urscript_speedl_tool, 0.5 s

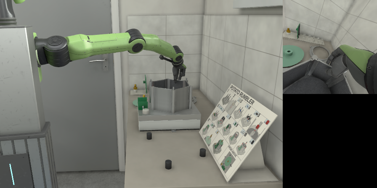R 205 382 1496, -5 99 16, 48 -11 87, 15, tips 15 32 124, 24 61 125, 6 62 125, -10 40 65. Base. Camera 1360, -1 30 95, 100 2 0

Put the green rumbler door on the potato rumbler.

speedl(in_tool([0.009, 0.010, -0.081, 0.06, 0.05, -0.04]), a=5)
rq_move(216)
set_thumb([0.000, 0.000, 0.000])
set_index([0.000, 0.000, 0.000])
set_middle([0.000, 0.000, 0.000])
set_ring([0.000, 0.000, 0.000])
set_base([0.000, 0.000, 0.000])
